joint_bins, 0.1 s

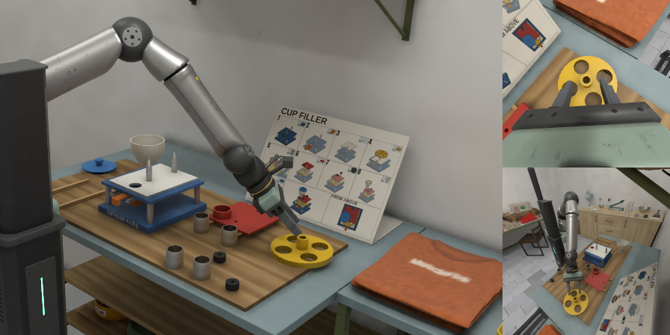R joints 115 58 -21 88 -50 -7 -109, -437 -543 888, -50 -43 -76, -65 76 0, 52. Torso joints 594. Base. Camera -1266 688 1590, 58 -73 -35, -77 -64 5

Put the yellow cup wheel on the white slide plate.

129 133 129 123 128 128 129 120 128 128 128 128
